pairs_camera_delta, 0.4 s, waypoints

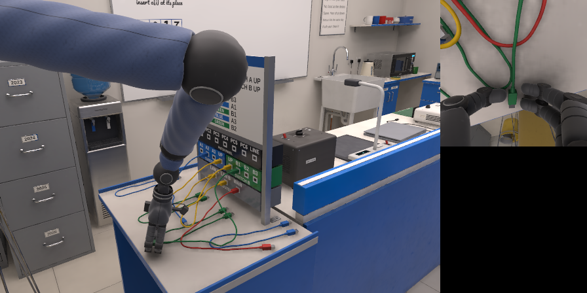R -212 316 1069, -20 91 37, 3 39 -92, 24, tips 0 -24 159, 15 22 159, -15 23 160. Base. Camera 1464, -2 -94 -34

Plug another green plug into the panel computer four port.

position x=+3 y=+0 z=+0 rotation rx=+0.1 ry=-0.1 rz=+0.1 grip=-14 thumb thumb_x=+0 thumb_y=+7 thumb_z=+0 index index_x=+0 index_y=-7 index_z=+1 middle middle_x=+0 middle_y=-9 middle_z=+0
